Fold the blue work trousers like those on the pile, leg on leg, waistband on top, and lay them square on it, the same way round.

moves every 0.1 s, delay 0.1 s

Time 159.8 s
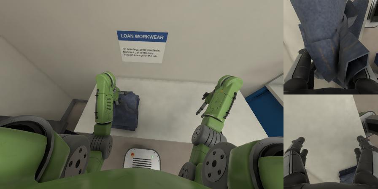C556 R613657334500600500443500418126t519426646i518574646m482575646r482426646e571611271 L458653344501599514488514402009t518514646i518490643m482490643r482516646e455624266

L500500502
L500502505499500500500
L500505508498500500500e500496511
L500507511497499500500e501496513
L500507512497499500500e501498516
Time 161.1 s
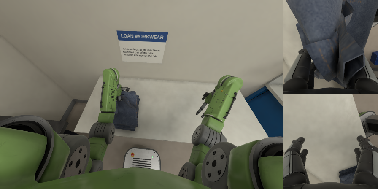C556 R613657334500600500443500418126t519426646i518574646m482575646r482426646e571611271 L459663357501600503488504401009t518514646i518490643m482491643r482516646e455623281

L500509510498500500500
L500509510498500501500
L500509510497500501500m500528484
L501510510497500500500
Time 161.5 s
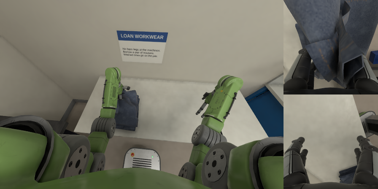C556 R613657333500600500443500418126t519426646i518574646m482575646r482426646e571611271 L459668362500600499488499401009t518514646i518490643m482491643r482516646e456623287

L501510510497499500500
L500511510497499500500
L500511510498500500500
L500511509498500500500
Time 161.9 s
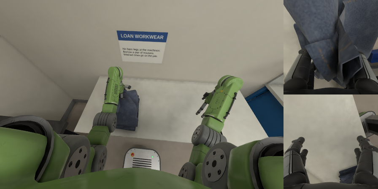C556 R613657333500600500443500418126t519426646i518574646m482575646r482426646e571611271 L459673366500600494488494401009t518515646i518490643m482491643r482516646e456623294

L501511509497500500500
L501511509497500500500
L500511508497500501500
L500512507498500501500
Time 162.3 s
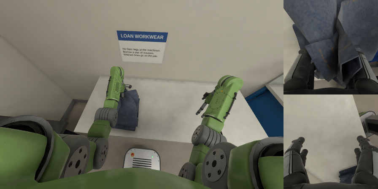C556 R613657333500600500443500418126t519426646i518574646m482575646r482426646e571611271 L460678370500599489488489401008t518515646i518490643m482491643r482516646e456622300

L500512507498500500500
L500512507498500500500i500528484
L500512506498499500500
L500514505498499500500
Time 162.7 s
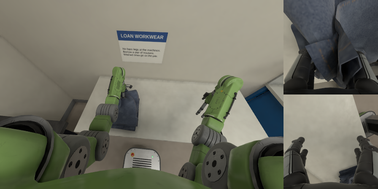C556 R613657333500600500443500418126t519426646i518574646m482575646r482426646e571611271 L460684374499599484488484402008t518515646i518490643m482491643r482516646e457621307

L500514505498500500500
L500514505498500500500
L500514504498500500500
L499512502
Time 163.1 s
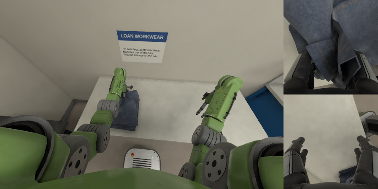C556 R613657333500600500443500418126t519426646i518574646m482575646r482426646e571611271 L461690377499598481488481402008t518515646i518490643m482491643r482516646e457619311

L499509501499500500500
Li500528485
hold
hold
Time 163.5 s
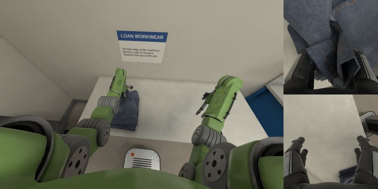C556 R613657333500600500443500418126t519426646i518574646m482575646r482426646e571611271 L461693378499598479488479403008t519515646i518491643m482492642r482517646e457617315

hold
hold
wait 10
L499500497501500500500t500478489i500525488m500524488r500468483
L499498498502500501500t500479490i500523489m500523489r500470484
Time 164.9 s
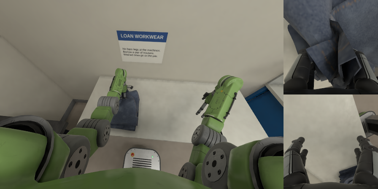C556 R613657333500600500443500418126t519426646i518574646m482575646r482426646e571611271 L461693378499598480488480403008t519515646i518491643m482492642r482517646e457617315

L499496499503500501500t500485493i500516493m500515493r500477489
L499496499504500500500t500496498i500502500m500501500r500491496
L499496501505500500500t500509500i500486503m500486503r500507500
L499496502505500500500t500504500i500491503m500490503r500503500
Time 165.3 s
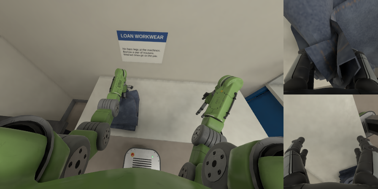C556 R613657333500600500443500418126t519426646i518574646m482575646r482426646e571611271 L461692379498599485488485402012t519516646i518488644m482489644r482517647e457620312

L500495504506500499500t500509500i500486502m500485502r500508500
L500496504506500499500t500504500i500491501m500491501r500505500
L500496505506500499500t500508501i500487501m500487501r500510500
L500496506506500499500t500503500i500492500m500492500r500504500
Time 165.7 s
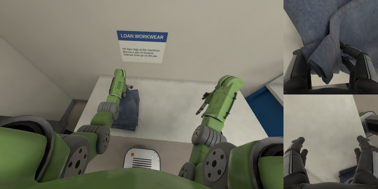C556 R613657333500600500443500418126t519426646i518574646m482575646r482426646e571611271 L461691381499600493488493401036t518525646i518473647m482473647r482525647e457622308

L500496507506500500500t500507500i500488499m500488500r500507500
L500497507506500500500t500503500i500493499m500494499r500502500
L501497508506500499500t500508500i500490499m500490499r500507500
L501498507505500499500t500511500i500487499m500487499r500511500
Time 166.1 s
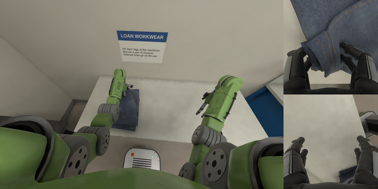C556 R613657333500600500443500418126t519426646i518574646m482575646r482426646e571611271 L461690385500600502488502401056t519532646i518460646m482461647r482532647e457624307

L500498505504500500500t500516500i500482498m500482498r500516500
L500499502502500500500t500518500i500479497m500480498r500518500
Li500490500m500492500r500514500
Li500500501m500500501
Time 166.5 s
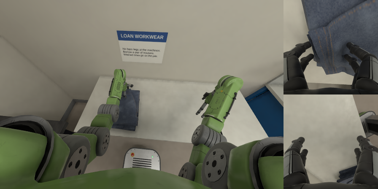C556 R613657333500600500443500418126t519426646i518574646m482575646r482426646e571611271 L461689387500600505488505401092t519550647i518441645m482442645r482549647e457625306

L499499498i500506502m500505502
Lt500501500m500504501
hold
hold
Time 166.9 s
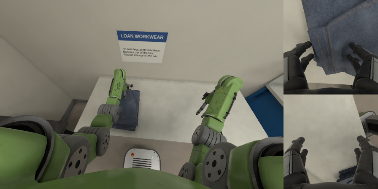C556 R613657333500600500443500418126t519426646i518574646m482575646r482426646e571611271 L461689387500600505488505401093t519554647i518445646m482445647r482554647e457625306

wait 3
Lt500501500i500499500m500499500r500501500
L500493501i500499500
L500485503t500504500i500497500m500497500r500504500
L499477504m500497500
L497473502
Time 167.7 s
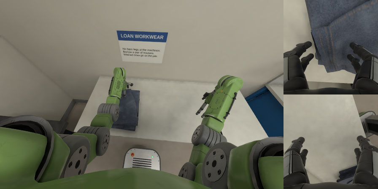C556 R613657333500600500443500418126t519426646i518574646m482575646r482426646e571611271 L462686388500600505488505401097t519556647i518443646m482444647r482556647e457624307

L494471500499502500500t500505500i500495500m500494500r500505500
L489471496498504500500t500502500i500498500m500498500r500502500
L483473492498504500500t500506500i500494500m500493500r500507500
L478474489498504500500t500501500i500499500m500499500r500502500
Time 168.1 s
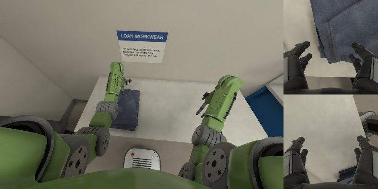C556 R613657333500600500443500418126t519426646i518574646m482575646r482426646e571611271 L457673387500600504484504401106t519561647i518439647m482439647r482561647e455620308

L473476488498504500500t500506500i500494500m500494500r500506500
L472479487498504500500t500501500i500498500m500499500r500501500
L471484486497504500500t500506500i500493500m500493500r500506500
L472488487497504500500t500507500i500491500m500491500r500509499
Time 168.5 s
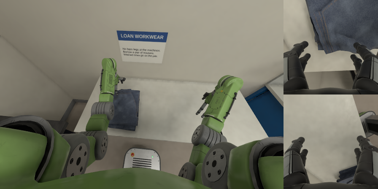C556 R613657333500600500443500418126t519426646i518574646m482575646r482426646e571611271 L448665383501600502479502402114t519565647i518435647m482435647r482565647e452618306

L473490487498503500500t500508500
L474492487499503501500t500505500
L474493487500503501500r500501500
L474494486500503500500
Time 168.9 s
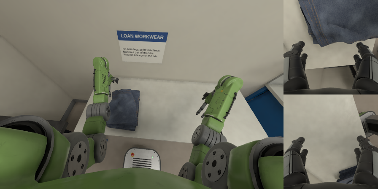C556 R613657333500600500443500418126t519426646i518574646m482575646r482426646e571611271 L436661377500600500474500404126t519574647i518426646m482426647r482574646e446616302

L474494486500503500500
L473494486499503500500
L472495485499503500500
L472495485500503500500
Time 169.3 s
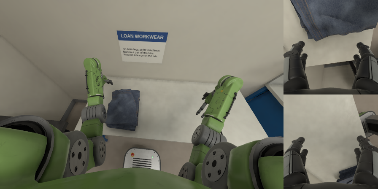C556 R613657333500600500443500418126t519426646i518574646m482575646r482426646e571611271 L426659373501600500470500405126t519574647i518426647m482426647r482574646e443616300

L472495485500503501500e491494492
L472495485500503501500
L472496484500503500500
L471497483499503500500
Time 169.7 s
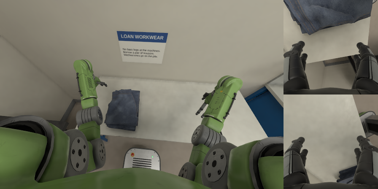C556 R613658333500600500443500418126t519426646i518574646m482575646r482426646e571611271 L414658367500600501466501406126t519574647i518426647m482426647r482574646e439615296

L470496484
L470497484500502500500
L470498483500503500500
L469497482500503501500
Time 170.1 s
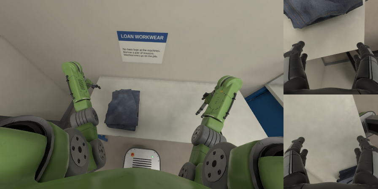C556 R613658334500600500443500418126t519426646i518574646m482575646r482426646e571611271 L402657360501600500462501407126t519574647i518426647m482426647r482574646e435613293

L468498482500503501500
L469498482500503500500
L474499485500503500500
L481499489
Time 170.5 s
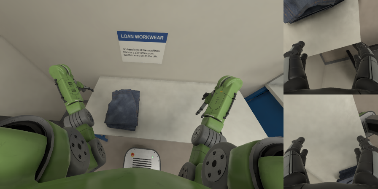C556 R613658334500600500443500418126t519426646i518574646m482575646r482426646e571611271 L389656353501600500458501409126t519574647i518426647m482426647r482574646e430613291

L490499493
hold
hold
hold
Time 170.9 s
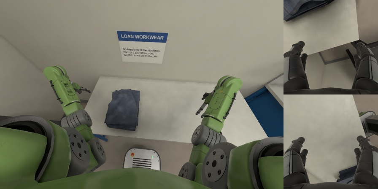C556 R613657334500600500443500418126t519426646i518574646m482575646r482426646e571611271 L386656351501600500457501410126t519574647i518426647m482426647r482574646e428612290

hold
hold
L501500500
hold
L501499500
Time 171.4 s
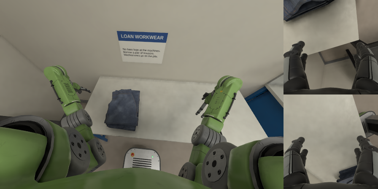C556 R613657334500600500443500418126t519426646i518574646m482575646r482426646e571611271 L386656351500600500457500410126t519574647i518426647m482426647r482574646e428612290

hold
hold
L506500503500499500500t500497500i500503500m500503500r500497500
L512500508500498500500t500496501i500506502m500506502r500493502
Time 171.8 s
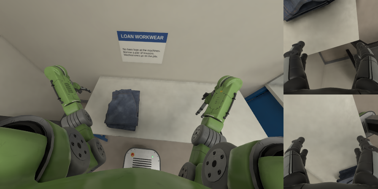C556 R613658334500600500443500418126t519426646i518574646m482575646r482426646e571611271 L386656352500600500457500410126t519574647i518426647m482426647r482574646e428612290

L519501513501497500500t500486503i500520505m500520505r500479505
L524503517501496500500t500497500i500503500m500503500r500496500
L527505519501495500500t500494499i500505498m500504498r500495498
L527505519501495500500t500495498i500502497m500502497r500497497
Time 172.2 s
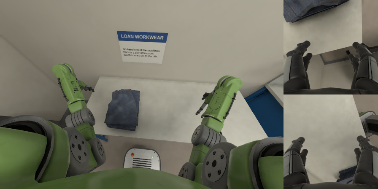C556 R613657334500600500443500418126t519426646i518574646m482575646r482426646e571611271 L394657358500600501462501408112t519565648i518438649m482438650r482561649e431613292

L526506518501495500500t500492499i500507498m500506498r500493498
L525507517502495500500t500492499i500510499m500509499r500490499
L524509517502495499500t500491500i500511500m500510500r500489500
L523510516502495499500t500493500i500512500m500511500r500494500
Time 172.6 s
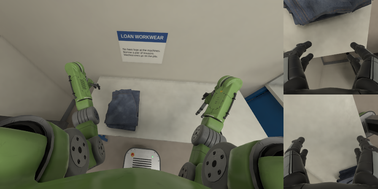C556 R613658333500600500443500418126t519426646i518574646m482575646r482426646e571611271 L405661366500600502469502405095t519556647i518445647m482444647r482553646e434616296

L523510516501495500500t500494500i500512500m500511500r500491500e508502508
L523511516501495500500t500494500i500512500m500511500r500493500
L523511516502495500500t500493500i500511500m500511500r500488500
L522512515502495499500t500492500i500506500m500512500r500488500
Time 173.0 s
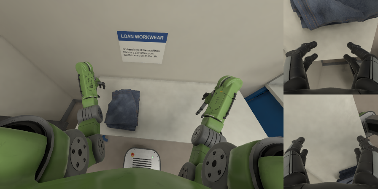C556 R613658333500600500443500418126t519426646i518574646m482575646r482426646e571611271 L414665373500600503476503403072t519548647i518459647m482457647r482544646e438617299

L522512515502495499500t500492500i500508500m500512500r500488500
L521513514501495500500t500492500i500507500m500512500r500488500
L520514514501496500500t500488500i500511500m500506500r500490500
L520514514502497500500t500488500i500507500m500506500r500494500
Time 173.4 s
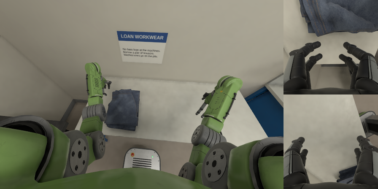C556 R613658333500600500443500418126t519426646i518574646m482575646r482426646e571611271 L423671380500600504483504401054t519538647i518468647m482471647r482530647e441620303

L520517513502497500500t500488500i500506500m500506500r500495500
L519519512502497500500t500488500i500505500r500495500
L518521512501497499500t500495500i500505500m500506500r500495500
L517522511501497499500t500494500i500505500m500506500r500495500
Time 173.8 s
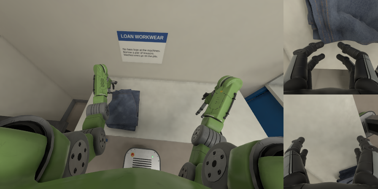C556 R613658333500600500443500418126t519426646i518574646m482575646r482426646e571611271 L431679386500600506488506401030t519522647i518476647m482477647r482523647e444621306

L514519509t500495500i500505500m500506500r500495500
L509514506502499500500i500505500r500495500
L505506502t500495498i500507498m500507497r500494498
Lt500489496i500517494m500517493r500484494
